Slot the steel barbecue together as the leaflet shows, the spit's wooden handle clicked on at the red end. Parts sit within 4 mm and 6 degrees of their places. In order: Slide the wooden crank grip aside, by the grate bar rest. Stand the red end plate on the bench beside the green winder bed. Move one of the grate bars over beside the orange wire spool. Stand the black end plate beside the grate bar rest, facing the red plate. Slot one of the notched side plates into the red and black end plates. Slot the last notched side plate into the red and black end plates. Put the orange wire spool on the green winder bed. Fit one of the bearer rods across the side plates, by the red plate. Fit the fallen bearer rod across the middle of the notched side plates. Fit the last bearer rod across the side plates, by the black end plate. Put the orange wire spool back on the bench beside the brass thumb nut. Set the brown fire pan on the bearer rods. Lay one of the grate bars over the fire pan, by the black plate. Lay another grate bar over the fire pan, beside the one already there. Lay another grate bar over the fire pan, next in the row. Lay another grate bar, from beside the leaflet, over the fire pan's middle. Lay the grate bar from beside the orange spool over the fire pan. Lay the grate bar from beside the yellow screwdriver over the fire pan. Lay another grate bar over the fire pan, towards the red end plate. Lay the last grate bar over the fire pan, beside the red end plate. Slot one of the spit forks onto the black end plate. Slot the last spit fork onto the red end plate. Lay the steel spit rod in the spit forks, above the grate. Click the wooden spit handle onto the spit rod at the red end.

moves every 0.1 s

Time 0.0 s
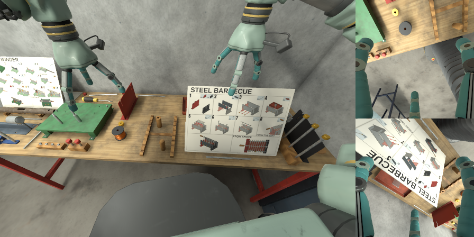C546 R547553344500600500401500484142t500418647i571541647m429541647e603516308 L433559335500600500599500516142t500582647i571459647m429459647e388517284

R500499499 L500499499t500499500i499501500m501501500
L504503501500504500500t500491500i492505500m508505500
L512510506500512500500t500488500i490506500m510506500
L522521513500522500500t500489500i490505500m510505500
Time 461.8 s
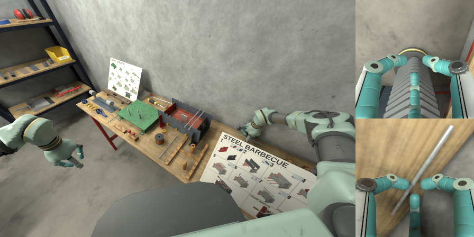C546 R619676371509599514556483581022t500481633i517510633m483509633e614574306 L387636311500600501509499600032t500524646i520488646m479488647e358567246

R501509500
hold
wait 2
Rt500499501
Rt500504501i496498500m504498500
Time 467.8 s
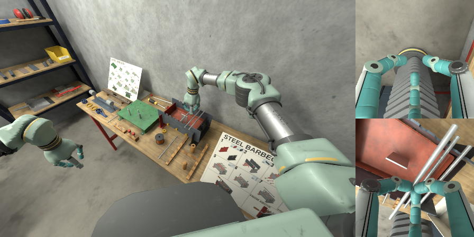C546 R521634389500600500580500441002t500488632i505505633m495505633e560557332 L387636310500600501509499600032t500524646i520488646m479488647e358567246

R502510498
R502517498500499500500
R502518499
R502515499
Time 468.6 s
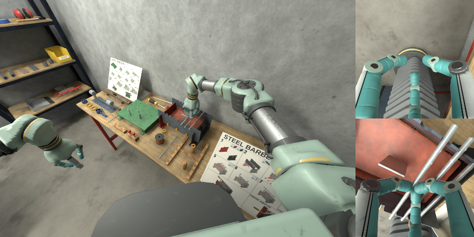C546 R522643389500600500581500441002t500488632i505505633m495505633e559563332 L387636310500600501509499600032t500524646i520488646m479488647e358567246

R501501498
Rt500522481
hold
hold
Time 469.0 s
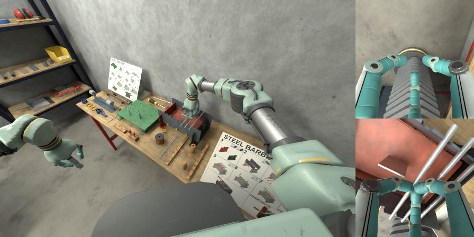C546 R521643390500600500581500441002t500488632i505505633m495505633e558563332 L387636310500600501509499600032t500524646i520488646m479488647e358567246

hold
hold
Rt500520483i477484471m523485472
Rt500511491i488491485m512491486
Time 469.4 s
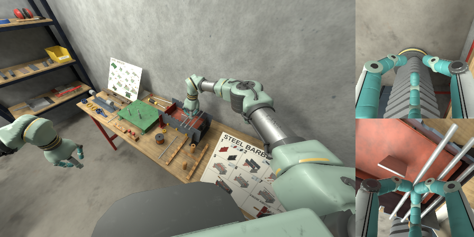C546 R521643390500600500581500441002t500488632i505505633m495505633e558563332 L387636310500600501509499600032t500524646i520488646m479488647e358567246

Rt500500498i503500497m497499497
Rt500496500i509503500m491503500
Rt500496501m490503501
Rt500496502m490503502
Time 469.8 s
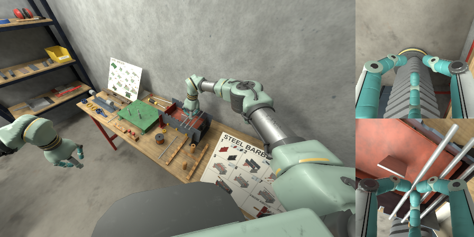C546 R521643389500600500581500441012t500484632i511507632m489507631e558563332 L387636310500600501509499600032t500524646i520488646m479488647e358567246

Rt500498501i504502501m493503502
Rt500500501i503502500m495503501
R502497498t500501500i503501500
R502494498m498502501
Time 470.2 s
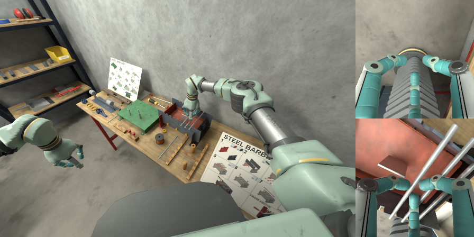C546 R521643389500600500581500441020t500483633i515509632m483509632e558563332 L387636310500600501509499600032t500524646i520488646m479488647e359567246

R502490498i501500500m500501501
R501487498i499500500m502499500
R499481495m504499500
R496472488
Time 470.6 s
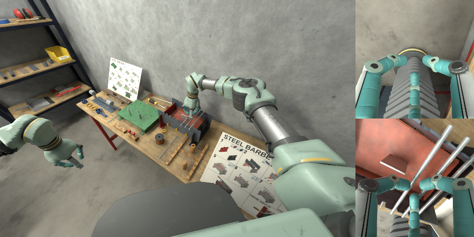C546 R521639389500600500581500441019t500484633i515509632m484509633e559561332 L387636310500600501509499600032t500524646i520488646m479488647e358567246

R491465478m502499500
R485464466
R483468462
R484474465
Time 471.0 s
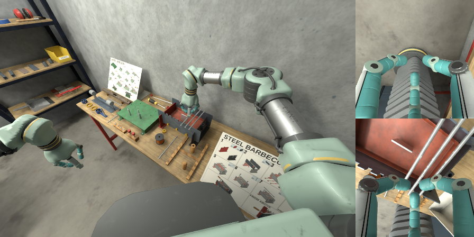C546 R517628380500600501581500441018t500484633i515509632m485508633e566551332 L387636310500600501509499600032t500524646i520488646m479488647e358567246

R489482475e503485498
R495490486e499491499
hold
hold
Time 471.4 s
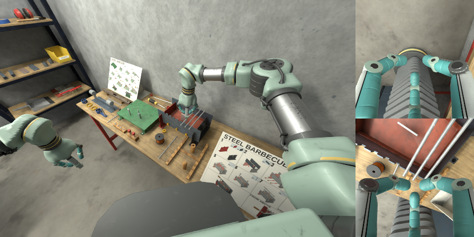C546 R514623374500600500581500441018t500484633i515509632m485508633e568546331 L387635311500600501509499600032t500524646i520488646m479488647e358567246

hold
hold
B497501499
B490504495
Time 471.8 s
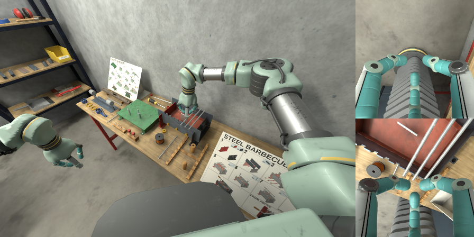C546 R514623374500600500581500441018t500484633i515509632m485508633e567546331 L387635310500600501509499600032t500524646i520488646m479488647e358567246

B478509489
B466514482
B455518477
B447522473
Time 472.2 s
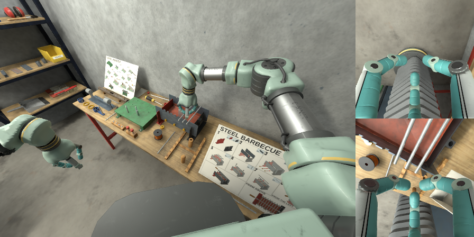C546 R514623372500600500581500441018t500484633i515509632m485508633e568545328 L387635309500600500509500600032t500524646i520488646m479488647e358566243

B440525470
B437527467
B436527466
B437526467
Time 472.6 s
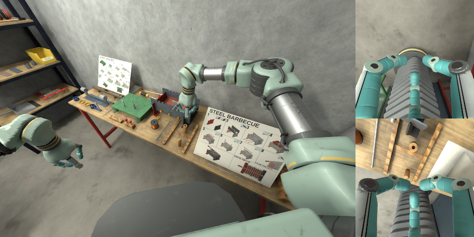C546 R513622374500600500581500441018t500484633i515509632m485508633e567546332 L387635311500600501509499600032t500524646i520488646m479488647e358567247

B440525469
B446522472
B455519476
R501500501 B464515482
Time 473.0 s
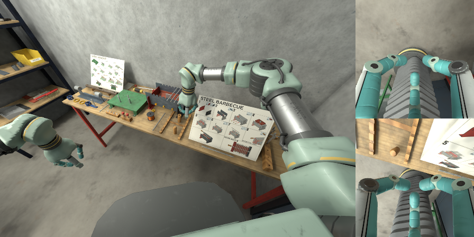C546 R514622375500600500581500441018t500484633i515509632m485508633e567546333 L387635312500600501509499600032t500524646i520488646m479488647e359567248

B475510487
B487505493
hold
hold
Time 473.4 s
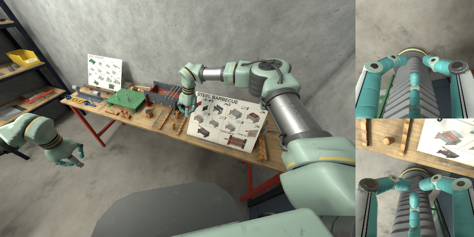C546 R514623375500600500581500441018t500484633i515509632m485508633e567546333 L388635312500600501509499600032t500524646i520488646m479488647e359567249

hold
hold
hold
hold
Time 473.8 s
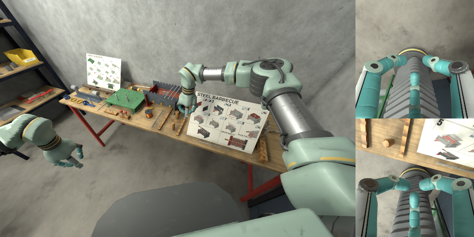C546 R513623373500600500581500441018t500484633i515509632m485508633e567546330 L387635310500600501509499600032t500524646i520488646m479488647e358567245

hold
hold
hold
R507502496500492499500t500499500m499500500
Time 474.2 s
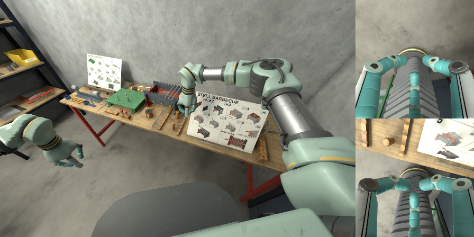C546 R514623374500600500581500441018t500484633i515509632m485508633e567546331 L387635311500600501509499600032t500524646i520488646m479488647e359567246

R513505490501483498500
R522509484501472497500
R527512480501465497500
R530514479501460496500 L501498498
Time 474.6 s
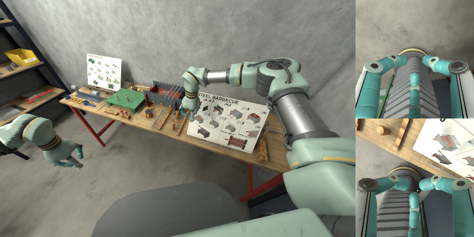C546 R519626370503600502594498466019t500483633i515509632m485508633e573545330 L387635310500600501509499600032t500524646i520488646m479488647e358567246

R531515478501458496500
R531516479501458495500
R531516479501458496500
R531516478501458496500
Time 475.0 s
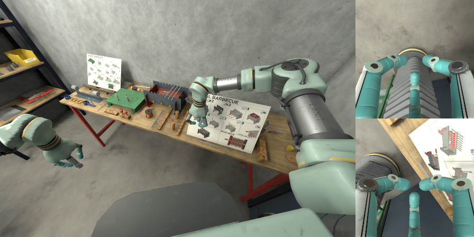C546 R530632363507600505598492517019t500483633i515509632m485508633e582545327 L387635310500600501509499600032t500524646i520488646m479488647e358567246

R531515478501458496500
R531515478502458495500
R531515479502459495500
R531516478501459496500e526505488
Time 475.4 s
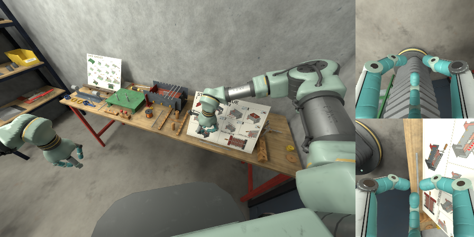C546 R540638356508599511577487563019t500483633i515509632m485508633e592544323 L387635310500600501509499600032t500524646i520488646m479488647e358567246

R530515479501460496500e529509486
R526513481501465496500e530514485
R521510485501472497500e524514487
R513506491500483498500
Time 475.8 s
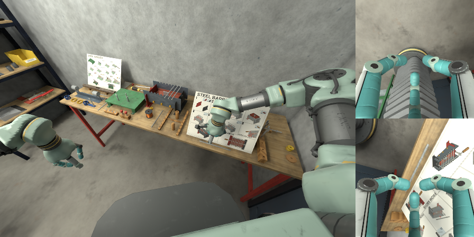C546 R549643349506599516542483589019t500483633i515509632m485508633e602548318 L387635311500600501509499600032t500524646i520488646m479488647e358567246

hold
hold
hold
hold
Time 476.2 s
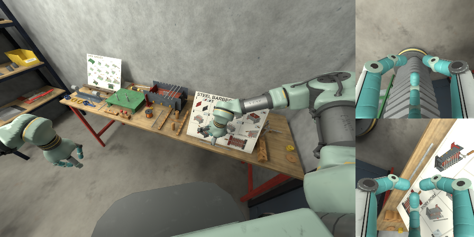C546 R551643349506599516536483592019t500483633i515509632m485508633e604549317 L387635311500600501509499600032t500524646i520488646m479488647e358567246

hold
hold
R505509501
R509520504
R515535508
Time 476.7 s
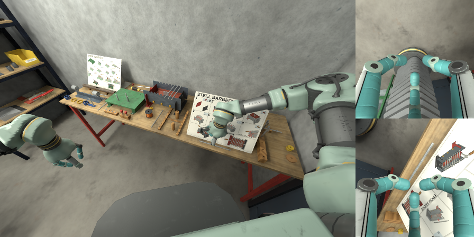C546 R552646349506599516536483592019t500483633i515509632m485508633e604551317 L387635311500600501509499600032t500524646i520488646m479488647e358567246

R518544512
R520549513501499500500
R519550513
R514547510
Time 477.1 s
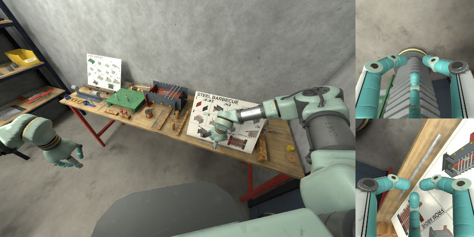C546 R558663354506599516535483592019t500483633i515509632m485508633e603561317 L387635311500600501509499600032t500524646i520488646m479488647e358567246

R509542508
R504531504
R502520502
R501509500
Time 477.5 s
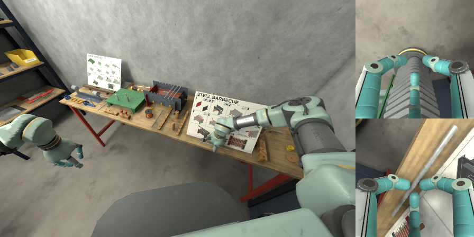C546 R560676356506598516535483592019t500483633i515509632m485508633e600570318 L387635311500600501509499600032t500524646i520488646m479488647e358567246

hold
hold
Rt500504500i497498500m504498499
Rt500505500i496498500m505498499
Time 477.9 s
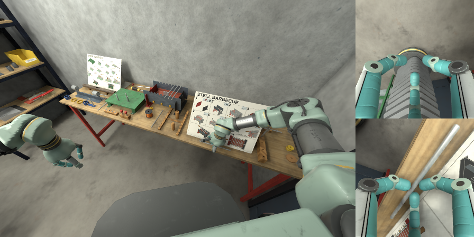C546 R561677356506598517535482592015t500485632i514508633m486508633e600570318 L387635311500600501509499600032t500524646i520488646m479488647e358567246

Ri496498500m505498500
Rt500504500i496498500m504498500
Rt500499500i496497500m499500500
Ri496497500
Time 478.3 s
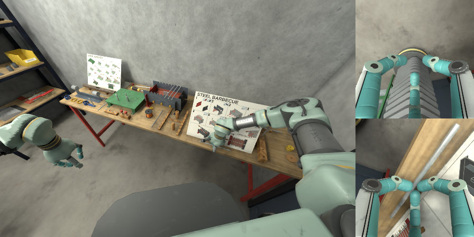C546 R561676356506598517535482592009t500487633i510507633m489507633e600570318 L387635311500600501509499600032t500524646i520488646m479488647e358567246

Ri495496500
Ri495496499
Rt500501500i499499499m501499500
Rt500504498i496497496m505497497
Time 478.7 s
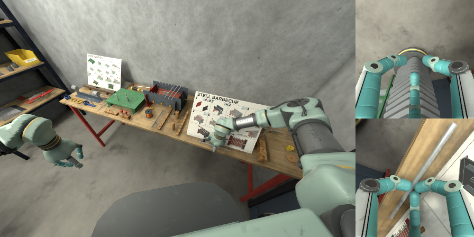C546 R561676356506598517535482592008t500486633i506505633m488507633e600570318 L387635311500600501509499600032t500524646i520488646m479488647e358567246

hold
Rt500504498i496496496m504498497
Rm503497498
Rt500505497i496495495m504497497
